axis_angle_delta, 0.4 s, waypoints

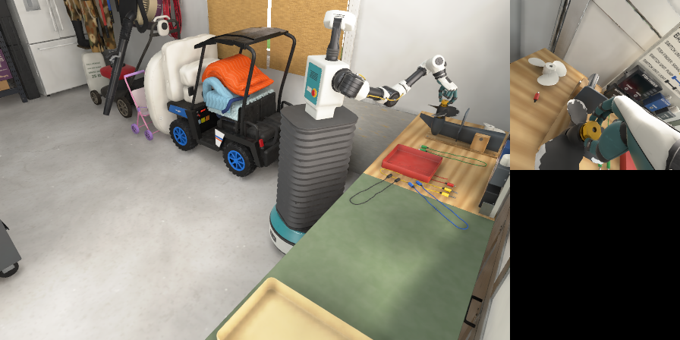R 648 -223 1046, 0 0 -100, 44 -90 0, 29, tips 15 26 124, 24 70 125, 6 70 125, -10 40 61, -21 39 55. Base. Camera -982 -1558 1784, 29 78 -55, 94 -34 0

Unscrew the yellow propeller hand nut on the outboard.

position: 0.0 -0.1 0.0; rotation: 0.00 -0.01 1.00 56.0; gripper: 1.5; thumb: 0.1 1.7 -0.5; index: -0.1 -0.9 -0.2; middle: 0.0 -0.7 -0.2; ring: 0.0 0.1 -0.4; little: 0.0 0.1 -0.3
base: 0.0 0.0 0.0
